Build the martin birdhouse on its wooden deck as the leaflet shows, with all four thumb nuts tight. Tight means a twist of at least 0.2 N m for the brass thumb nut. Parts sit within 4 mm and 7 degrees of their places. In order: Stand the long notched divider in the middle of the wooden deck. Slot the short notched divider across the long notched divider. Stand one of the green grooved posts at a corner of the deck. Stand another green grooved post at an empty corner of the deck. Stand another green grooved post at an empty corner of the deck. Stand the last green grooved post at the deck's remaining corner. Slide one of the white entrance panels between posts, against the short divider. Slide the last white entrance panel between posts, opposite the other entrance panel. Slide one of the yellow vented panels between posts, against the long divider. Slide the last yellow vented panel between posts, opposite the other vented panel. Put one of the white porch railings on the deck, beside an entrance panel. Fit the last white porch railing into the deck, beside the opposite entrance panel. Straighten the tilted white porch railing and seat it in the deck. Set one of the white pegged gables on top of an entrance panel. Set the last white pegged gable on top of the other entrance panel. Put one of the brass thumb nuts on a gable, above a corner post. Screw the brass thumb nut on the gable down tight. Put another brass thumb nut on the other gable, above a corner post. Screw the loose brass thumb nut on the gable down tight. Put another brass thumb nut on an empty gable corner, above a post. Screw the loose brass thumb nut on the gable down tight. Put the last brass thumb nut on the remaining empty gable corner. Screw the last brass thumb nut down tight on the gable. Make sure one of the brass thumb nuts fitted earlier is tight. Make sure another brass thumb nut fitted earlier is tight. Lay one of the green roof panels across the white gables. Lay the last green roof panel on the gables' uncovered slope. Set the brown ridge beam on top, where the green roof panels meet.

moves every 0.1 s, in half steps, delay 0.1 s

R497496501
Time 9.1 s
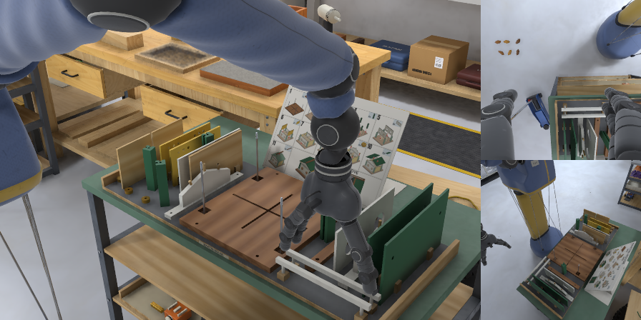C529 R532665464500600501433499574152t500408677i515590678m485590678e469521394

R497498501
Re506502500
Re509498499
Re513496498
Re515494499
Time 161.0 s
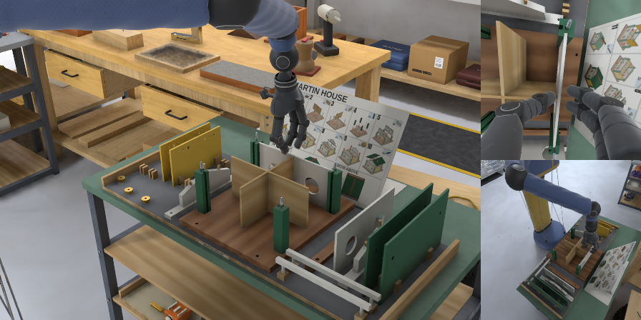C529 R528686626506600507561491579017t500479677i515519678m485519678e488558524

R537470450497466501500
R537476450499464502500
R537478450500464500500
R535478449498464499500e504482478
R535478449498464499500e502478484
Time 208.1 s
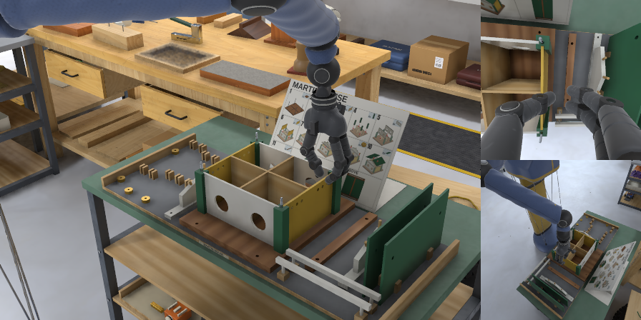C529 R552683575506600496573493432018t500479676i515520679m485520678e508545490

B510491500
hold
hold
hold
hold
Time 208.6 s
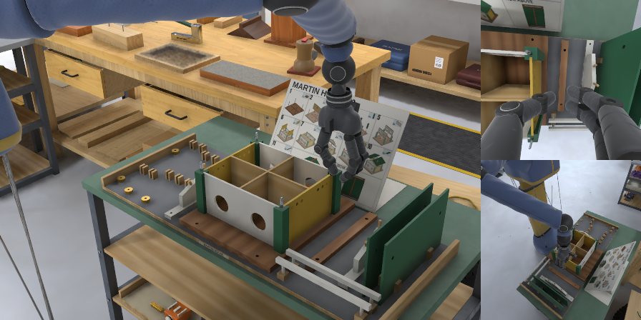C529 R554680575507600496573492432018t500479676i515520679m485520678e511544489

hold
hold
hold
hold
hold
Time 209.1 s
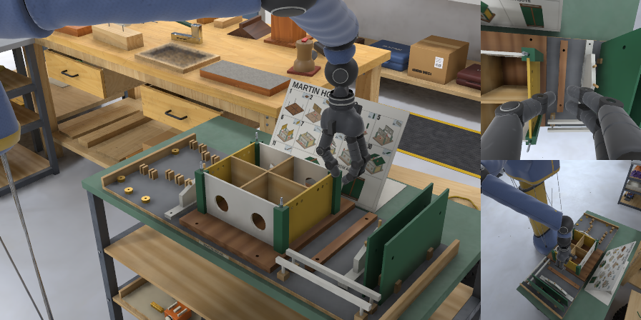C529 R556682575506600496573493432018t500479676i515520679m485520678e511544490

R496484501
R499476497500502500500
R496474488502510501500
R490478475504518501500
R486494463504526499500
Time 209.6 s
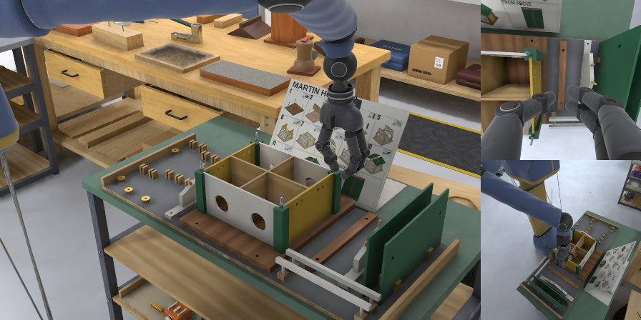C529 R556678573506600497569493428018t500479676i515520679m485520678e510543484

R483512458504534499500
R482522455506536500500
R483524458506534500500
R482526455506534502500
R482524455506534500500
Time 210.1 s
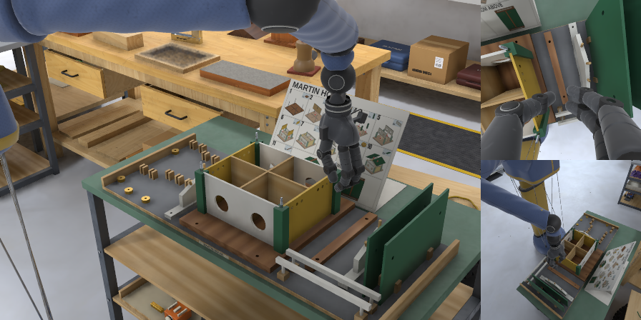C529 R552683562505600500544498410018t500479676i515520679m485520678e508549470

R482522455506534500500
R480522455506536500500
R482522455506536500500e484518454
R482524455506534500500i500499499e484518456
R482524455506534500500e482520455
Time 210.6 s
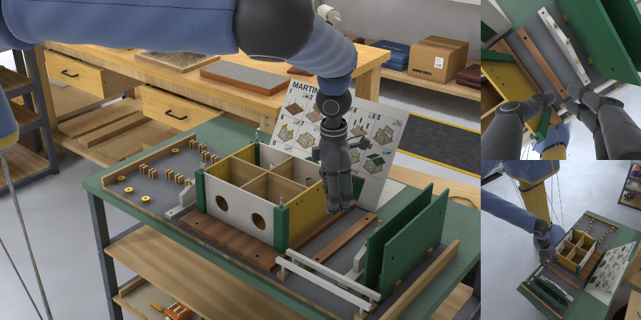C529 R548690549506600504511503401018t500479676i515520679m485520678e503554455

R482524455506534500500e483518453
R482522455506534500500
R482524455506536500500
R482524455506534500500
R482522455506534500500
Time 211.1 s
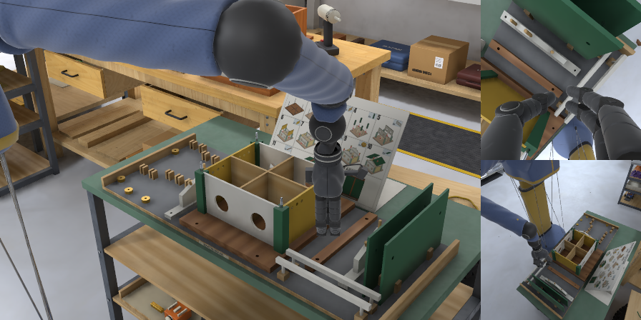C529 R544698537507599508478509403017t500479676i515519678m485520678e497558442

R482524455506536500500
R481524457506534500500
R481524457506534500500
R484522456506534500500
R483524458506532500500
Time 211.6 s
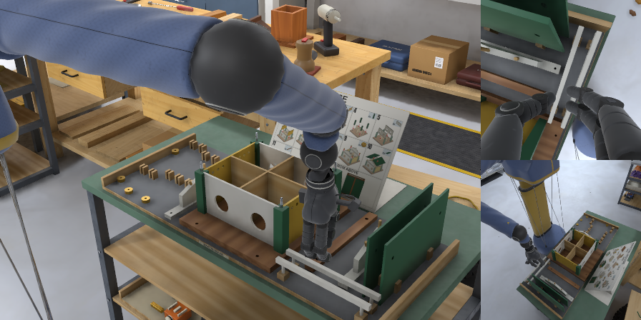C529 R539707523510599511444515418017t500479676i515519678m485520678e490561431

R484522467504526499500
R488518479502516501500
R494512492502508501500
R497508497
R496502499
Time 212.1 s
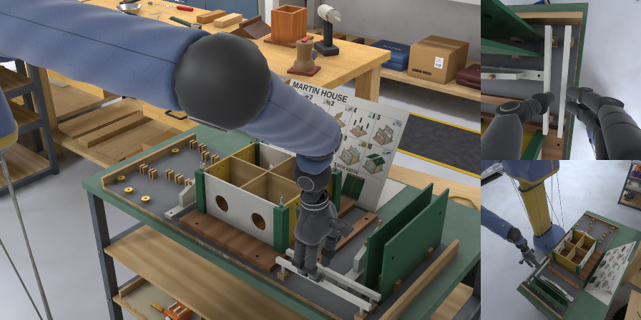C529 R537712518511599512433516427017t500479676i515519678m485520678e488563427

hold
hold
hold
R497498501
hold
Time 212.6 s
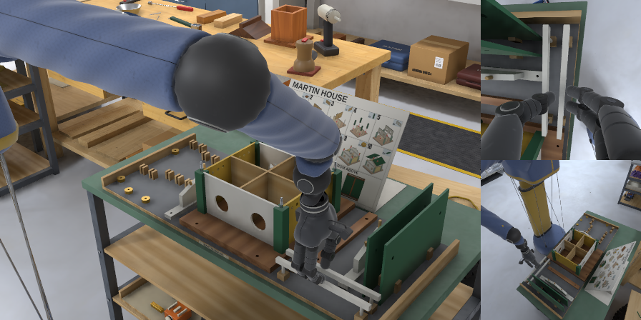C529 R537712518511599512434516427017t500479676i515519678m485520678e488563427

R500498500
hold
hold
hold
R500504500
R502512501
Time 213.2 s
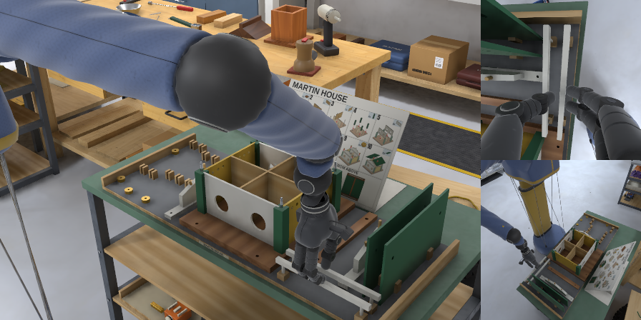C529 R538713518511599512434516427017t500479676i515519678m485520678e488563428

R503524499
R503532499
R500528500
R498516499498500499500t500502500i500498500m500497500
R496506501491500507500t500505498i500497499m500496498
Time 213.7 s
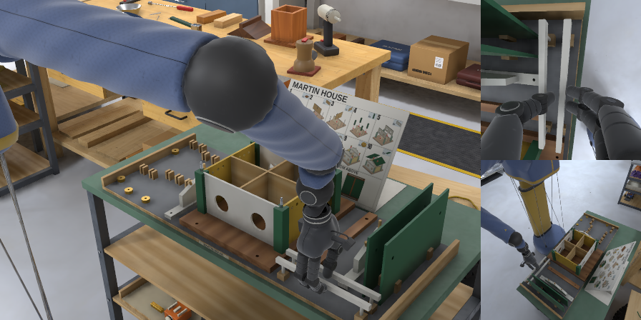C529 R539720518511599512434516427017t500479676i515519678m485520678e491566432

R497498503484500515500t500502500i500498500m500498500
R501496504479500518500t500506498i500496499m500495498
R502496505479500516500t500499501i500500501m500500501
R501496504488500511500t500503499i500497499m500497499
Rt500507497i500494498m500494498
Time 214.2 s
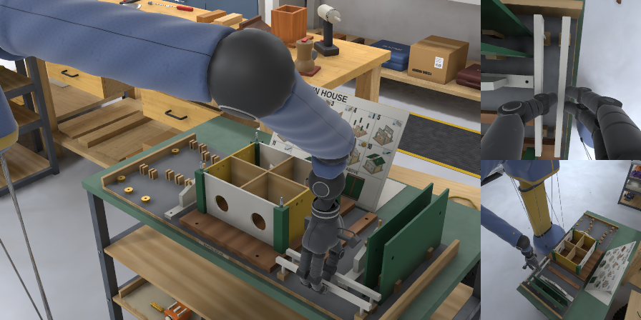C529 R539721519498600498433497426010t500483676i515516678m485516678e498566445

hold
Rt500509496i500493497m500493497
Rt500518492i500486494m500486494
R499496502t500526486i500479490m500479490
Rt500526486
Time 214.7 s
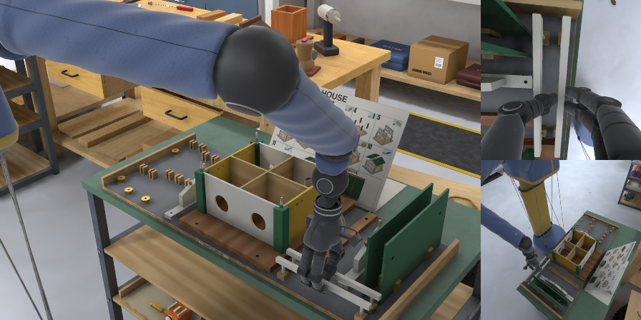C529 R539721519497600497433496426006t500486675i515515677m485515677e499567446

Rt500526486i500478490m500478490
hold
Rt500525487
hold
hold
R497494501
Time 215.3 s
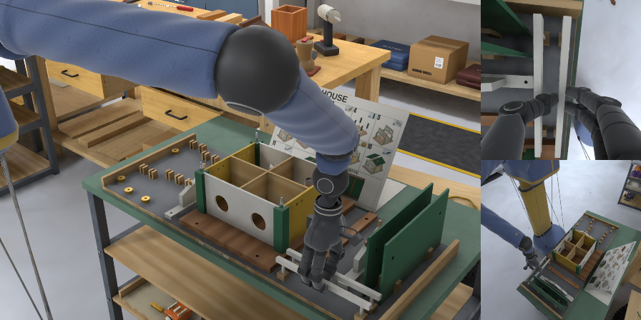C529 R539721519497600496433495426005t500486674i515514677m485514677e499567446

hold
R498494499
hold
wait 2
R496484501
R497468501
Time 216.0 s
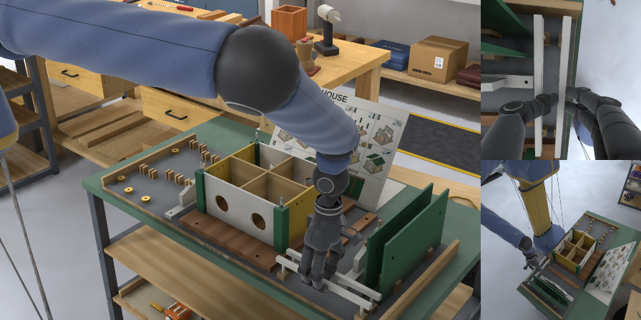C529 R539720519497600497433496426005t500486674i515514677m485514677e498566445

R497442503
R495420509
R497406520497500501500
R499404534
R498404546
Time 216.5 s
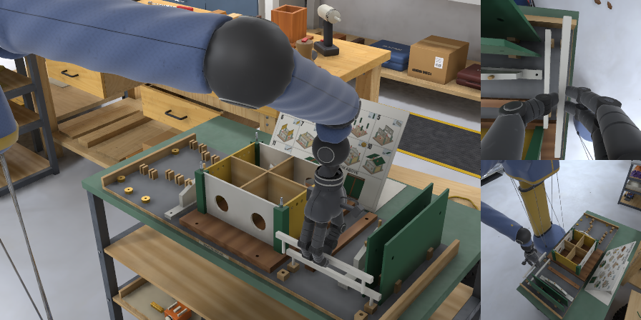C529 R539699523498600496433496426005t500486674i515514677m485514677e496560441

R499406551
R500408553497500503500e518470534
R499410557
R499416568497500503500
R498428576497500503500
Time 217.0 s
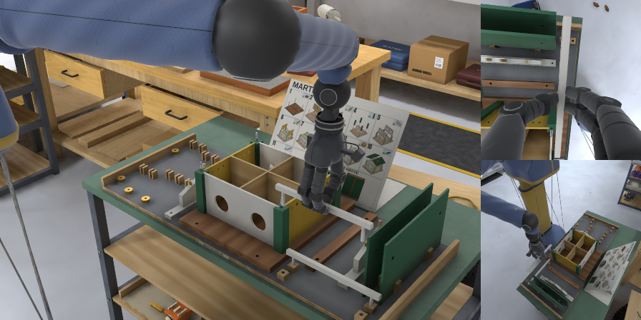C529 R539674538496600495433494426005t500486674i515514677m485514677e500553448

R500450589497500503500e535462593
R501474598497500503500e536462606
R501488604497500503500e534468618
R499496604495500502500e529472621
R501494604497500501500e523484614
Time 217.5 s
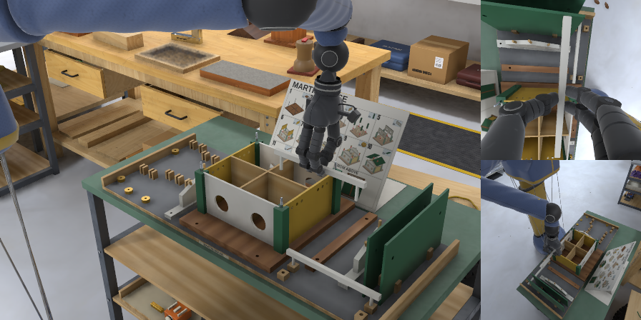C529 R540668564493599491433489427005t500486674i515514677m485514677e509543477

R502496603497500501500e518498610
R501498600497500501500e514502611
R499498604499500502500e508502613
R499498604499500502500e504508614
R501498604497500501500
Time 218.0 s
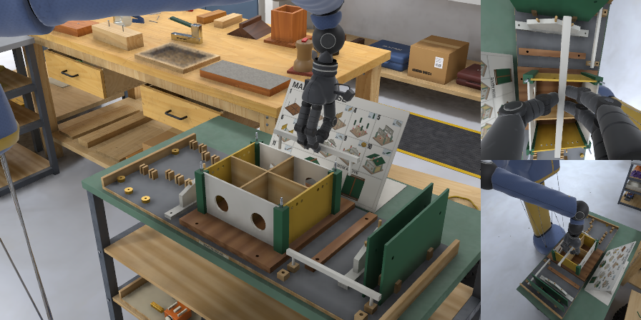C529 R541668593491599489433486427005t500486674i515514677m485514677e512542507

R499502604497500501500e492502623
R500510602e485496624
R500526596498500499500
R501544587497500501500
R501562575
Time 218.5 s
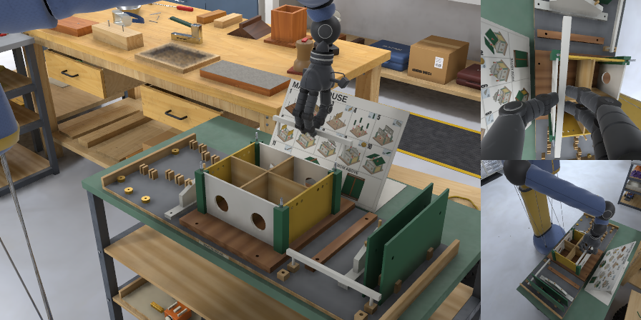C529 R542674621488598486433482428005t500486674i515514677m485514677e508546541

R500574566
R498584552501500498500
R498590542
R499594534501500498500i500477490m500478490
R499592525
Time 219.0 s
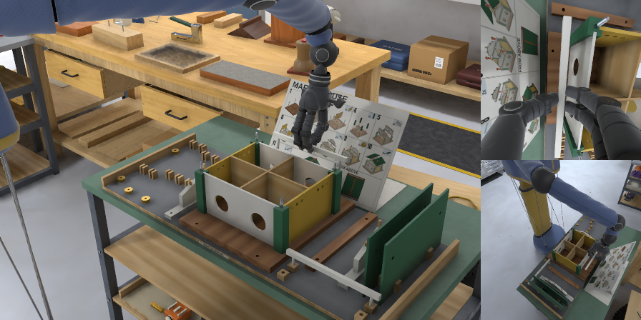C529 R542698635487598486434481428005t500486674i515514677m485514677e501565563

R497578514501500498500
R497558503
R497536497
R498520495501500498500
R497508497
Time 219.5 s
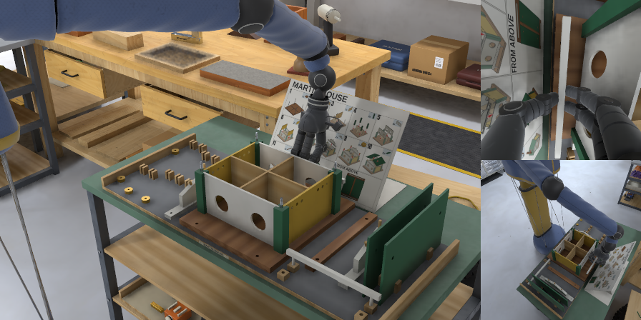C529 R542714637487598485434481428005t500486674i515514677m485514677e496576569

R498502499
hold
hold
hold
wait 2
R495496496
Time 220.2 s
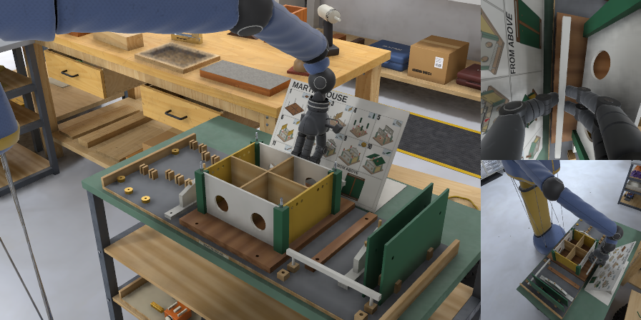C529 R542714638487598486434481428005t500486674i515514677m485514677e496577569

hold
hold
hold
Rt500524488i500477489
hold
hold
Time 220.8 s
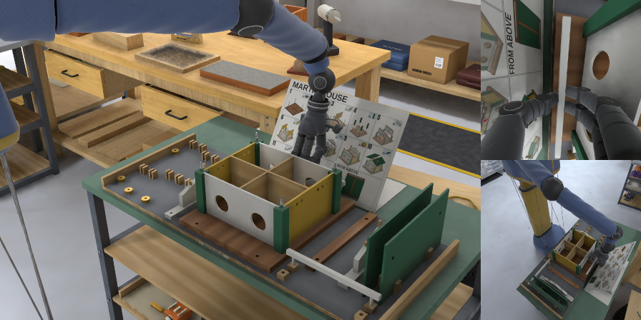C529 R542714637488598486434481428005t500486674i515514677m485514677e496577569

hold
hold
R492502497
R489508496498500499500
R491508497
R496504499
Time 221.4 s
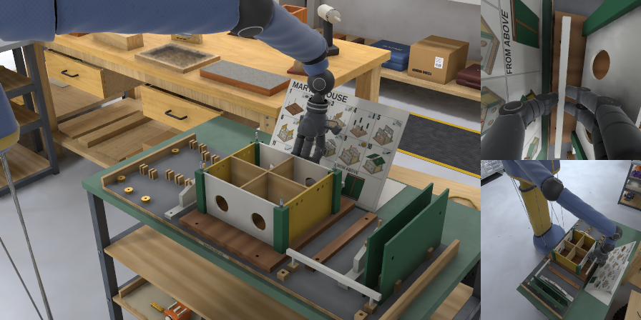C529 R541716637488598485434481428005t500486674i515514677m485514677e496578569

R498500499
R497498501
R499498502
R499498502
R499498504
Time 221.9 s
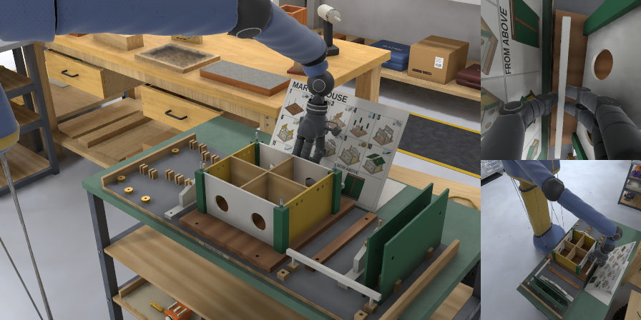C529 R542717637488598485434480428005t500486674i515514677m485514677e495579571

R499498504
R496498499
R495498496501500498500
R495498496
hold
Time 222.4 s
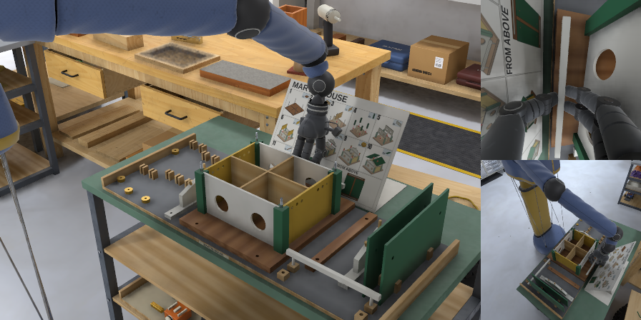C529 R542717638488598485434481428005t500486675i515514677m485514677e495579570

hold
hold
R495498496497500503500t500520491i500481491m500482493
R492498493494500506500t500515494i500485493m500486495
R491498495t500509497i500489496m500490497
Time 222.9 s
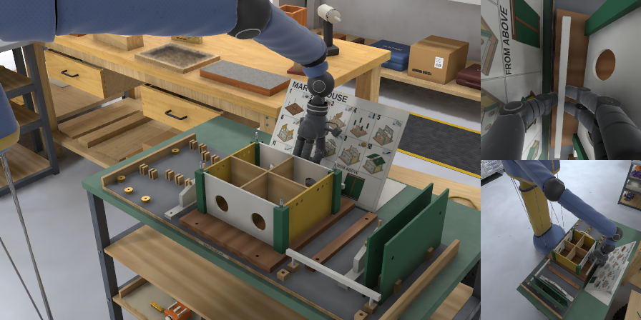C529 R542717637486598484434479428005t500486675i515514677m485514677e493581573

R492500493t500507498i500491496m500492497
R491502488501500498500t500505498i500492496m500494497
R491500488504500495500t500504499i500493497m500494497
R496500494501500498500t500503499i500494497m500495497
R499500502496500505500t500503499m500496498
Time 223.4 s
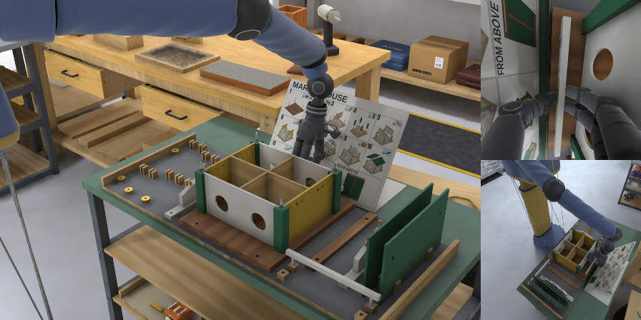C529 R541718636487598484434480428007t500484676i515514677m485514677e495580570

Rt500503499i500495498m500497499
R496498501497500501500i500496498
Rm500498499
hold
hold
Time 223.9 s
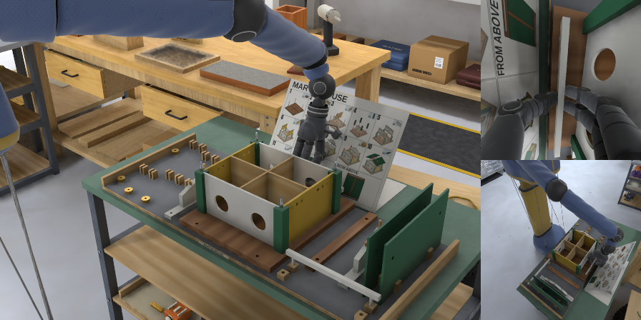C529 R541719636485597482434477428008t500483676i515514677m485515677e493582574

Rt500503499
Rt500506498i500494498m500495498
Rt500515494i500487495m500488495
Rt500525487i500479490m500480491
Rt500527486i500477489m500478490
Rt500525487i500479490m500480491
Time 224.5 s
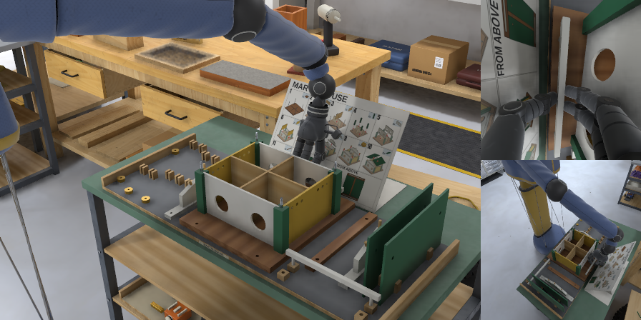C529 R541719636485597482434477428006t500485675i515513676m485513677e492582574

Rt500520491i500483492m500484493
Rt500513495i500489495m500490496
Rt500504499i500496499m500496499
R494494498t500499500i500501500m500501500
R494484498i500501500m500501500
R495468496
R497432497
R498400495500502500500t500500499i500500499m500500499
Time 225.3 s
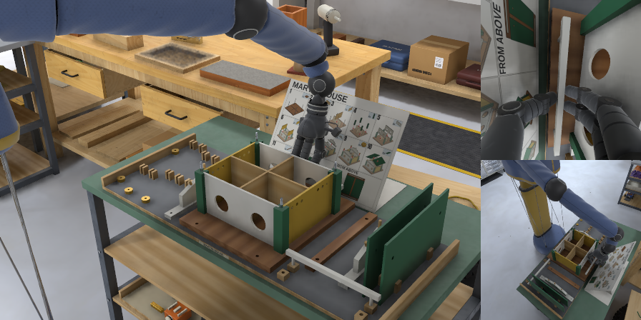C529 R541714636485597482434477428010t500482676i515515677m485515677e495576571

R497384484498514499500
R498386465498526499500
R500408447496540499500e530446434
R501434432496552499500e531458424
R498458429496556499500e528478416
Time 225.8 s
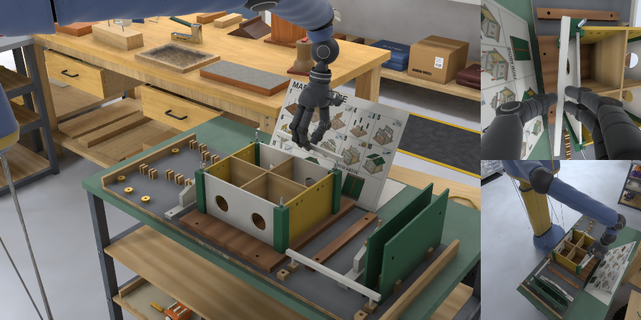C529 R541687628484598485419478446011t500482675i515516676m485516677e506556549

R500470428496558499500e523482417
R500476428494558498500t500503499e519484422
R500476430496556499500t500499501i500503502m500499500e515494416
R498480429496556499500i500504502m500503502
R498484429497556497500i500504502
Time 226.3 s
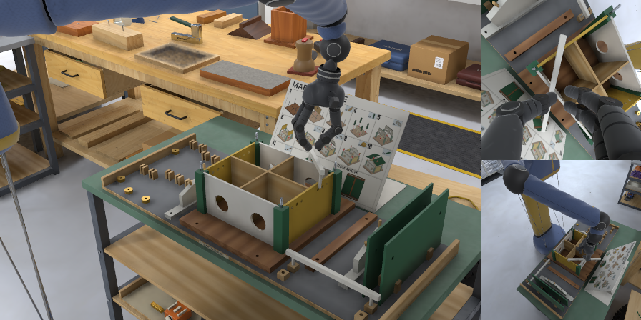C529 R542680608481598492402480497013t500481675i515517677m485517677e512552522

R498490429497556497500t500498501m500503501
R500494430496556499500
R499498432496556499500i500501500
R499504432495556496500e499516419
R499508432495556496500e493514419
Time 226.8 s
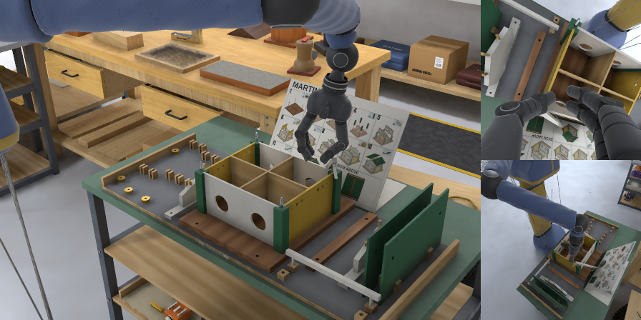C529 R543679589481598499414484549019t500479677i515520678m485520679e512555495

R499508432497556497500e490518420
R498510429497556497500e488520419
R500510430498556495500e486516421
R496522428497556497500e486522427
R499522432497556497500
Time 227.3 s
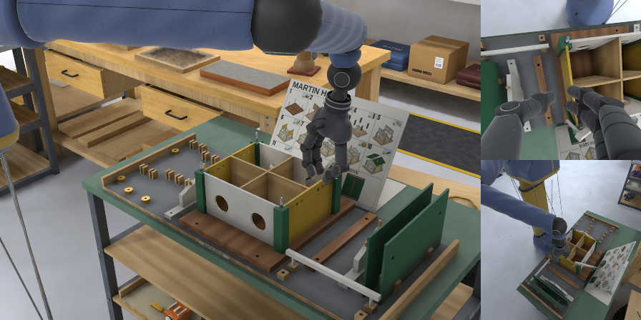C529 R544684567487599505457490590019t500479677i515520678m485520679e508559471

R498528434498556495500
R497536431496556494500t500499500i500501500
R499538432498556495500
R497542431497554497500
R497544431497554497500
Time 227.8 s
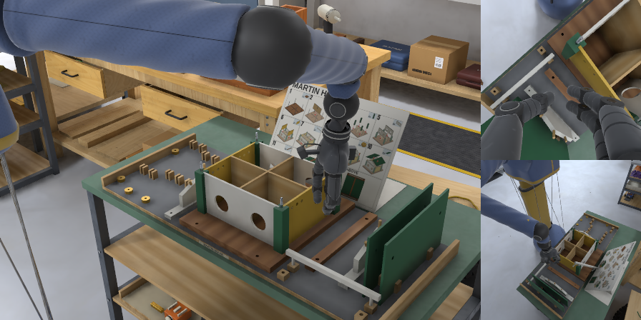C529 R544694550494600507504493600020t500478677i515521678m485520679e502564454

R499542432498556495500e480512455
R499542432496556494500
R498542434496554494500t500499500m500501500
R498538440498548495500
R498532453499540496500
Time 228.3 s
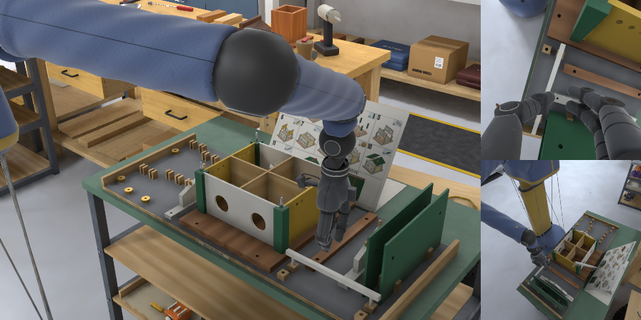C529 R545707531501600505553495585021t500477677i515521678m485521679e497568442

R499524468499526497500
R497516484498514499500
R498506495
R496502499
hold
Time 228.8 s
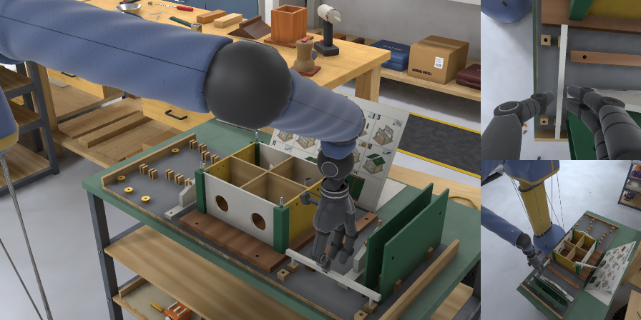C529 R545712525503600504567496574021t500477677i515521678m485521679e495569440

hold
hold
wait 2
R499496504
hold
hold
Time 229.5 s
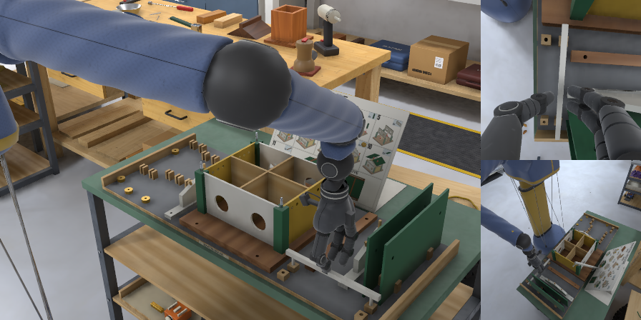C529 R545713526503600504567495574022t500477677i515521678m485521679e496570441

hold
R495504502
R494512504
R495524502
R497532503503500499500
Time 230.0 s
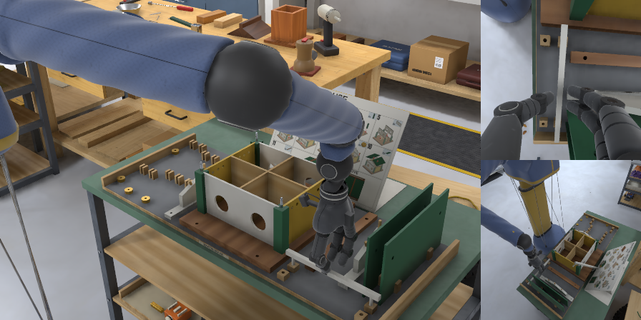C529 R545715526503600504567496574022t500477677i515521678m485521679e496571442

R497526501
R496516499
Re505500510
R497498501
hold
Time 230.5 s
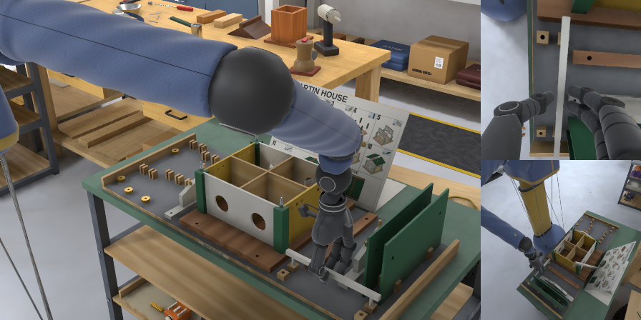C529 R545721526503600504567495574022t500477677i515521678m485521679e497572444

R496498501t500505500i500495500m500495500
Rm500494500
Rt500506500i500494500m500494500
Rt500506500i500494500m500494500
Rt500505500i500494500m500494500
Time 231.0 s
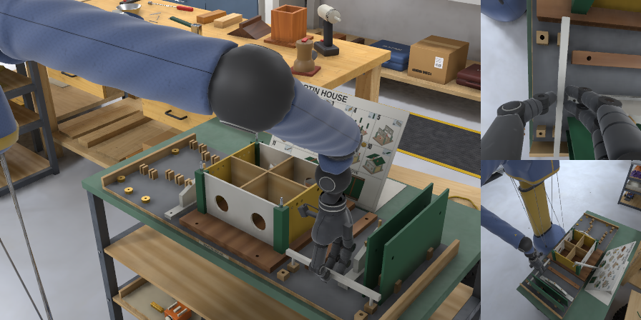C529 R545721527503600505567494574011t500482677i515516678m485516679e497572444

Rt500501500i500499500m500497500
Rt500512495i500491496m500490496
Rt500524488i500482491m500482491
Rt500533481i500475487m500475486
Rt500531482i500476488m500476487
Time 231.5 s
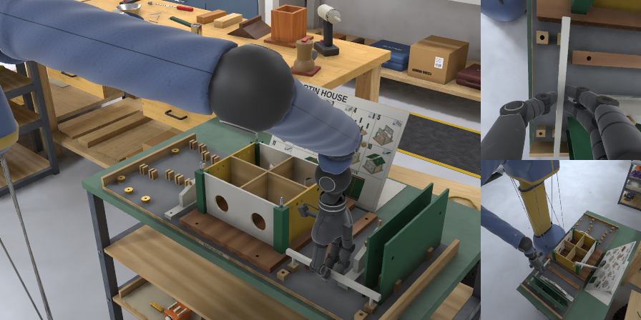C529 R545721527503600505567494574006t500484677i515513678m485513678e497572444

Rt500531483m500475488
Ri500476488
hold
R498494499
R498484499
R497468501
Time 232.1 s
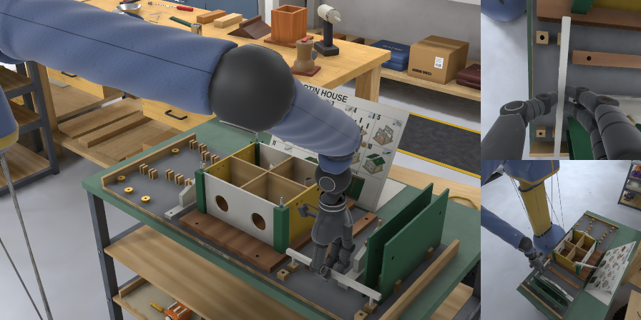C529 R545720526503600505567495574005t500485676i515513678m485513678e497572443

R495442502
R493420502
R487404506
R478400513
R470402519500502500500e490472480
